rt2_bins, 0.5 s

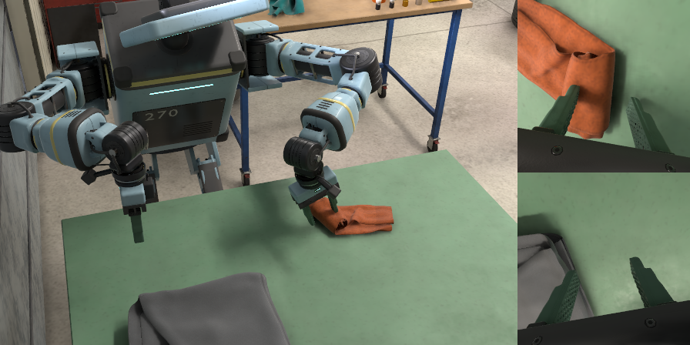R 598 -194 164, 9 -1 -100, -99 6 -9, 61. L 536 269 38, -3 30 -95, 10 -95 -30, 57. Base. Camera 1702 -267 1091, -77 24 -59, 30 95 0

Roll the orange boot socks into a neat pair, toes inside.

0 128 128 128 128 128 128 114 128 129 119 128 127 128 143 128 128 128
